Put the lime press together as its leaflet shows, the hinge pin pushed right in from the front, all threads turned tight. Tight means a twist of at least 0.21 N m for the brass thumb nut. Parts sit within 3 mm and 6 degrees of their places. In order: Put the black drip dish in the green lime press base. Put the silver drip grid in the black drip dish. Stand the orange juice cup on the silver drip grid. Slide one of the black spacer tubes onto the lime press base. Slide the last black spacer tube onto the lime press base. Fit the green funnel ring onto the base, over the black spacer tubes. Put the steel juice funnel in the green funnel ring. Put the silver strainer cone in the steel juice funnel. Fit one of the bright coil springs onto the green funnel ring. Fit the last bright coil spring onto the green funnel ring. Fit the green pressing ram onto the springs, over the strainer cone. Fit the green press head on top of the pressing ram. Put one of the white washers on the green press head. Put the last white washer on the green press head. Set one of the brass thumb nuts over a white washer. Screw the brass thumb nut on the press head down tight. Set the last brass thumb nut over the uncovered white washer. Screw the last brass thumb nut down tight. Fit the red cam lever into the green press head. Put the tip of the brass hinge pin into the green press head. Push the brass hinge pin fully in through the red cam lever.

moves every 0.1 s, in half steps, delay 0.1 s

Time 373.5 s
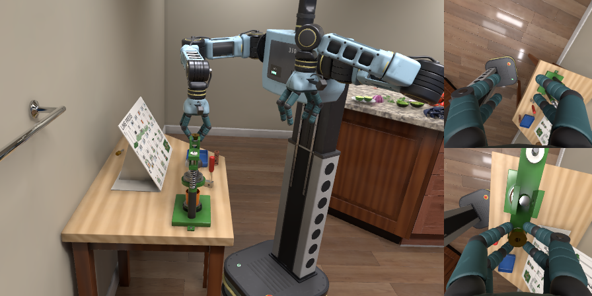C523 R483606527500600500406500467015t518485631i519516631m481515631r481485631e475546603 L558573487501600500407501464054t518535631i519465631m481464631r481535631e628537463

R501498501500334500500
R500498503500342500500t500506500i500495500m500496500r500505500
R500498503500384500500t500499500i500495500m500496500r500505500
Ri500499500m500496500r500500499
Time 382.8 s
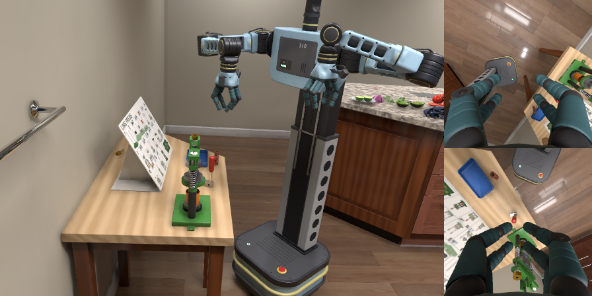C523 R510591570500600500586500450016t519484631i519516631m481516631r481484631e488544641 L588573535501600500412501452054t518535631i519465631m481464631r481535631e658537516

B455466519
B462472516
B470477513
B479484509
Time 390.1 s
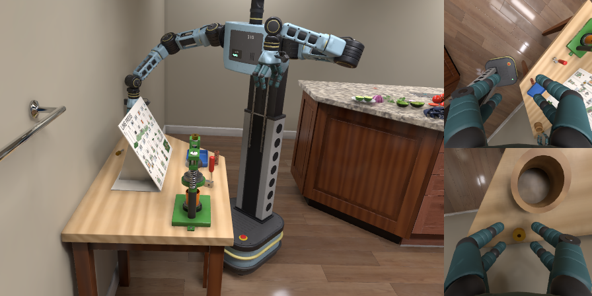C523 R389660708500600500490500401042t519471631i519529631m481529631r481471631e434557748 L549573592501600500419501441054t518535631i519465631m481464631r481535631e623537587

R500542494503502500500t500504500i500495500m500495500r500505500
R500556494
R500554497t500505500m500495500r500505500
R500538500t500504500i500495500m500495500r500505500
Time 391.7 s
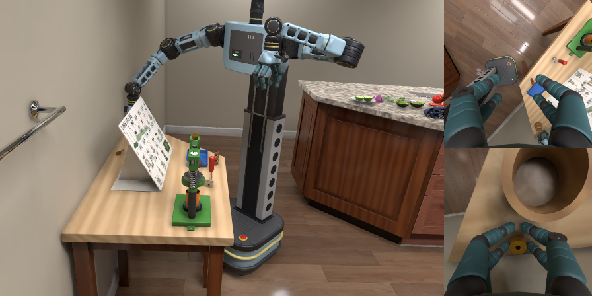C523 R388670707500600500489500401006t519489631i519511631m481522631r481478631e434564742 L549573592501600500419501441054t518535631i519465631m481464631r481535631e623537587

Rt500504500i500496500
Rt500504500i500496500m500501500
Rt500504500i500496500
Rt500503499i500496498m500495499r500507498
Ri500495497m500494499r500508498
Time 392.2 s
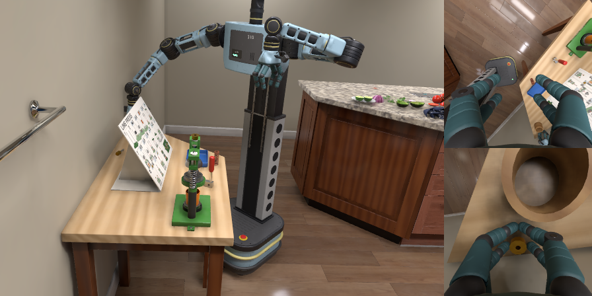C523 R388670707500600500489500401000t519494631i519508631m481523631r481478631e434564742 L549573592501600500419501441054t518535631i519465631m481464631r481535631e623537587

Rt500503498m500494499
Ri500495498
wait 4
R504470499500488500500
R509442495500474500500
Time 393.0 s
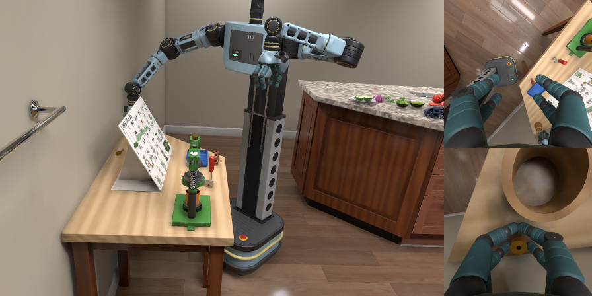C523 R388670707500600500489500401000t519494631i519507631m481521631r481481631e434564742 L549573592501600500419501441054t518535631i519465631m481464631r481535631e623537587

R519416488500458500500
R533410477500446500500t500502499
R550414465500438500500i500496498
R566424453500432500500
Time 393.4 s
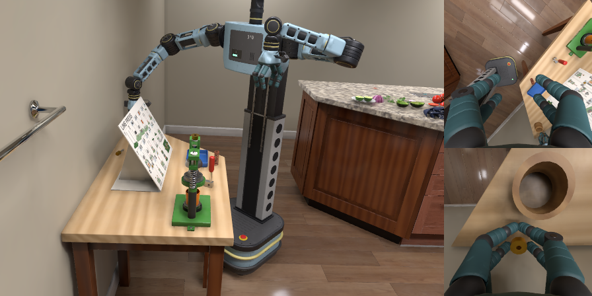C523 R390660706500600500507500400000t519494631i519507631m481521631r481481631e434557748 L549573592501600500419501441054t518535631i519465631m481464631r481535631e623537587

R580438442499426499500
R590452433500424497500
R598464429500422497500t500502499
R596472430501426499500
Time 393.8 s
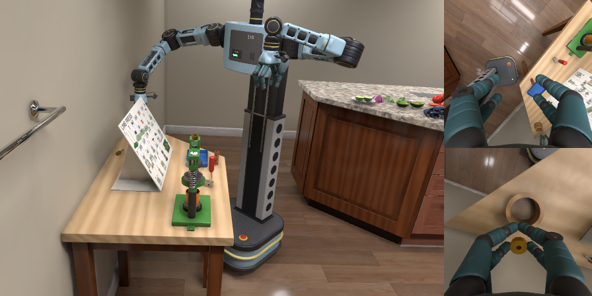C523 R401649697499600500543500410000t519494631i519507630m481521631r481481631e435552752 L549573592501600500419501441054t518535631i519465631m481464631r481535631e623538587

R573482449500446500500
R544490471499468499500
hold
hold
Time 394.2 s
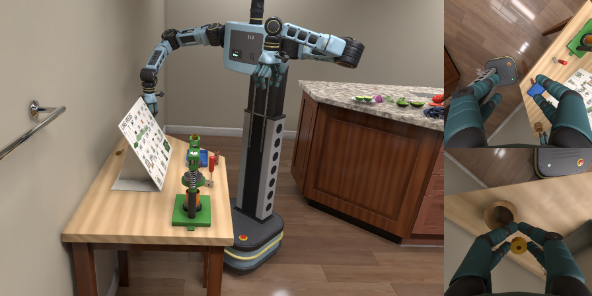C523 R413646688499600501570501428000t519494630i519507630m481521631r481481631e434553751 L549573592501600500419501441054t518535631i519465631m481464631r481535631e623538587

hold
R503498500500500500500
hold
hold
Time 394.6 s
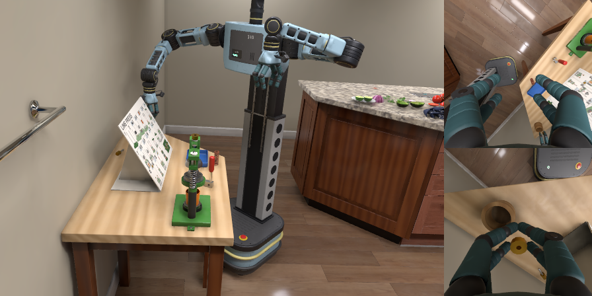C523 R414646688500600500571500430000t519494630i519507630m481521631r481481631e434553751 L549573592501600500419501441054t518535631i519465631m481464631r481535631e623537587

hold
R501500501
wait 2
B500501500
Rt500501499i500497499 B498507501
B495519502
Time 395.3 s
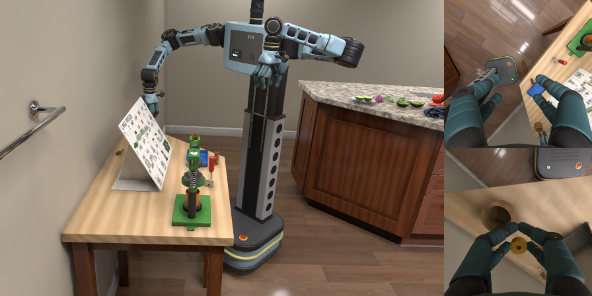C523 R414646688500600500571500430000t519494630i519507630m481521631r481481631e434553751 L549573592501600500419501441054t518535631i519465631m481464631r481535631e623537587

B491533503
R510492496 B488544505
B485553506
B484560507
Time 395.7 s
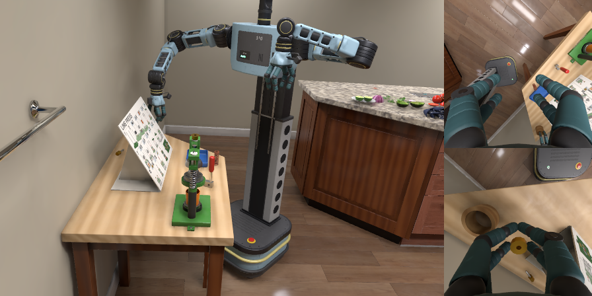C523 R427646680500600500572500431000t519493630i519507630m481521631r481481631e445553745 L564572586501600500420501440054t518535631i519465631m481464631r481535631e635537582

B483564507
B483564507
Rt500502500 B483561506
B485556506
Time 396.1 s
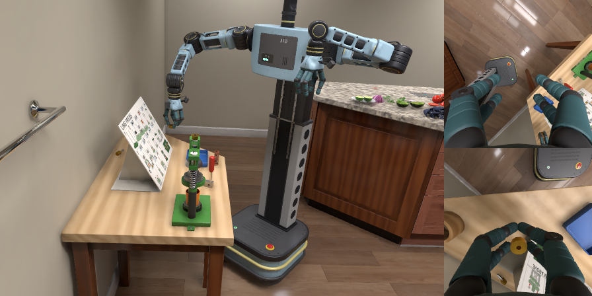C523 R451646664500600500573500432000t519493630i519507630m481521631r481481631e467553730 L590573573501600500421501438054t518535631i519465631m481464631r481535631e660537571

Ri500496499 B487548505
B490537504
Rt500502499 B493524503
B497512501
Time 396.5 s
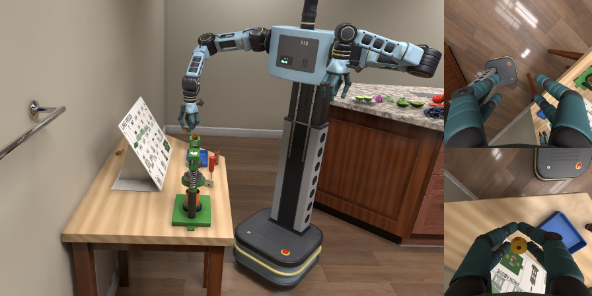C523 R469645654500600501574501433000t519493631i519507631m481521631r481481631e485553719 L609573564500600501422500437054t518535631i519465631m481464631r481535631e680538563

B504506500
B512507498
B522514498
B531521497
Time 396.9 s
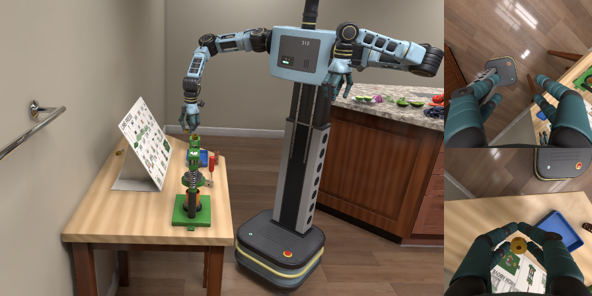C523 R469646652500600500574500433000t519493631i519506631m481521631r481481631e487553715 L608572562501600500422500438054t518535631i519465631m481464631r481535631e682538559

B540528496
B547532495
Ri500497498 B552536495
B555538495
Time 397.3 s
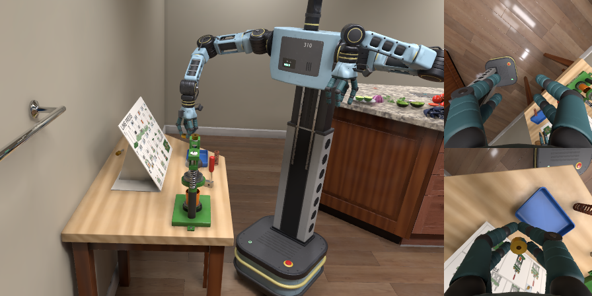C523 R468646632500600500573500432000t519493631i519506631m481521631r481481631e486553698 L606573540500600500421501438054t518535631i519465631m481464631r481535631e680538541

B557539494
B558539494
B557539494
B553537495
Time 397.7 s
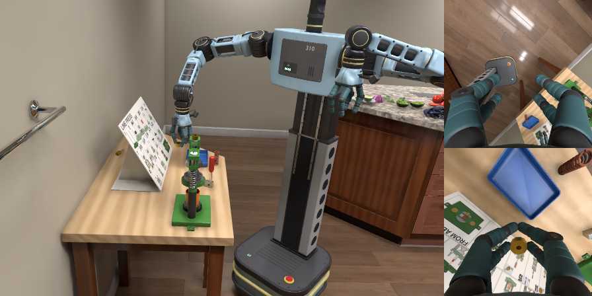C523 R463646606500600500572500431000t519494631i519507630m481521631r481481631e483553672 L600573512501600500420501440054t518535631i519465631m481464631r481535631e674538511

B548533495
B541528496
B534523497
B525517498
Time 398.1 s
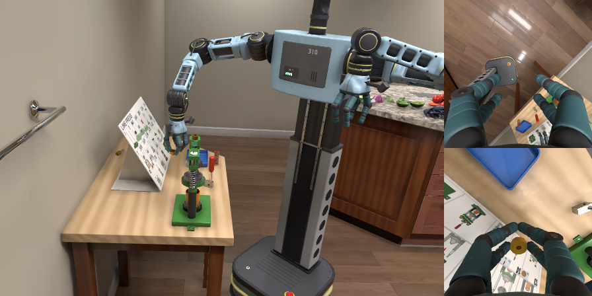C523 R460646584500600501571500430000t519494631i519507630m481521631r481481631e481553650 L596573489501600501419501441054t518535631i519465631m481464631r481535631e670537486

B515510498
hold
hold
hold
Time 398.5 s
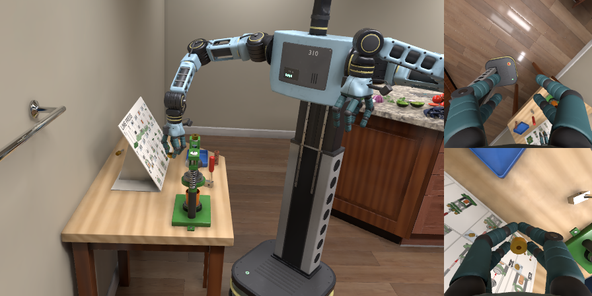C523 R459646578500600501571500429000t519494631i519507630m481521631r481481631e480553642 L595573482501600501419501441054t518535631i519465631m481464631r481535631e668537477

hold
hold
hold
hold
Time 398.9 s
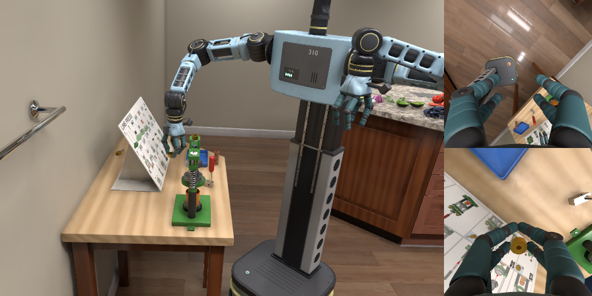C523 R459646579500600500571500430000t519494631i519507630m481521631r481481631e480553642 L594573483501600500419501441054t518535631i519465631m481464631r481535631e668538477

hold
hold
hold
hold
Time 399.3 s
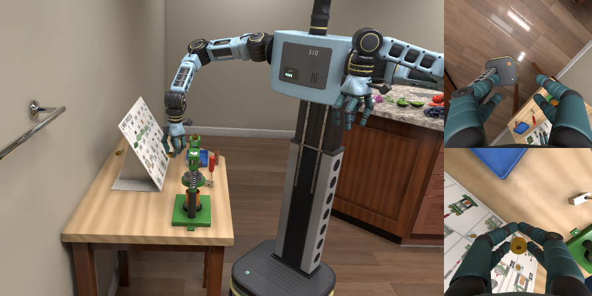C523 R459646579500600500571500429000t519494631i519507630m481521631r481481631e480553642 L595573483501600500419501441054t518535631i519465631m481464631r481535631e668537477

hold
hold
hold
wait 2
R506482489500476500500
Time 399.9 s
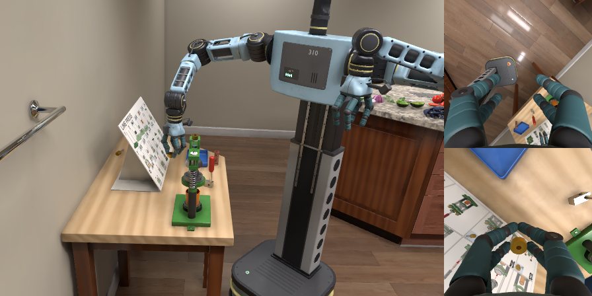C523 R459646579500600500571500430000t519494631i519507630m481521631r481481631e480553642 L595573483501600500419501441054t518535631i519465631m481464631r481535631e668537477

R509466475500452500500
R513450464500432500500
R514444460500422500500
R514442460500420500500
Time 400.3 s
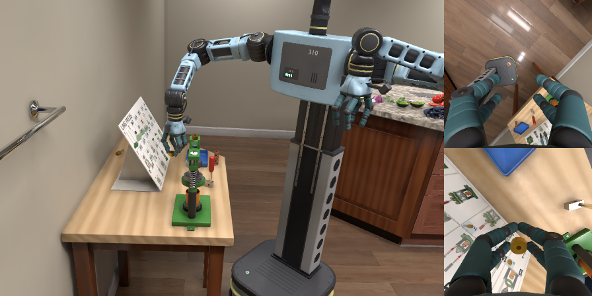C523 R460642576500600500583500444000t519494631i519507630m481521631r481481631e479552642 L594573483501600500419501441054t518535631i519465631m481464631r481535631e668537477

R514442460500418500500
R514442460500418500500
R514442457500418500500
R516442458500418500500
